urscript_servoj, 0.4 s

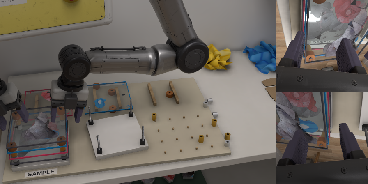R joints 0 30 -92 132 -2 -87 96, 34 -30 940, 1 24 -97, -8 -97 -25, 56. L joints -6 45 -76 136 10 -76 70, 69 109 936, -4 -28 -96, -16 -95 28, 56. Torso joints 634. Base. Camera -801 46 1628, 76 -26 -60, -33 -94 0
servoj([0.0001, 0.5305, -1.5995, 2.3024, -0.0341, -1.5247, 1.6744]) # right
rq_move(103) # right
servoj([-0.1043, 0.7848, -1.3198, 2.3799, 0.1693, -1.3237, 1.2172]) # left
rq_move(103) # left
set_torso([0.634])
set_base([0.000, 0.000, 0.0000])

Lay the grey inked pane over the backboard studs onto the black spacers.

servoj([-0.0073, 0.4908, -1.5551, 2.2679, -0.0372, -1.5012, 1.7144]) # right
servoj([-0.1044, 0.7848, -1.3209, 2.3794, 0.1687, -1.3241, 1.2155]) # left
set_base([0.000, 0.000, 0.0001])
